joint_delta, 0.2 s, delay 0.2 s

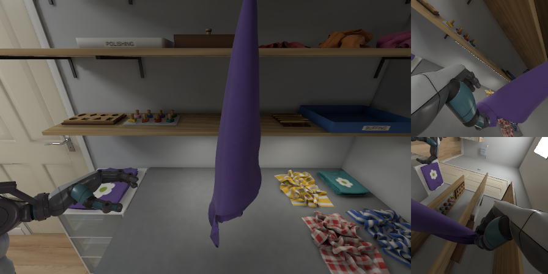R joints 145 48 -73 116 79 -66 -25, 596 -80 1672, 93 -15 -33, 16 99 1, 0, tips 21 48 153, 31 64 155, 7 62 153. L joints 17 32 21 128 91 -70 46, 532 237 1177, -2 -96 -26, -100 2 0, 80, tips 22 -8 153, 30 -108 154, 6 -108 154. Torso joints 523. Base. Head 0 26. Camera 175 0 1530, 90 0 -43, 0 -100 0

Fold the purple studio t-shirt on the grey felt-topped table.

R426553566481669603287500t505539481i497472487m500489495 L500500500499500500499499t500501500i500499500m500500500 B500500500
